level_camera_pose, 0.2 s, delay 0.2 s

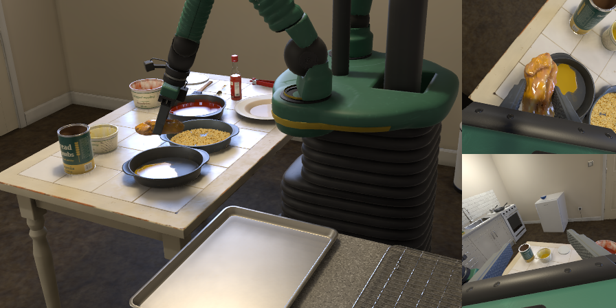R -40 364 2034, -97 24 -4, -2 8 100, 110. L -238 669 1639, -37 93 4, 8 -1 100, 50. Camera 876, -2 42 91, 100 5 0
R490591759403524496498508600110 L440667660463593504508499600050

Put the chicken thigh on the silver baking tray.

L437661634464593497489499599047
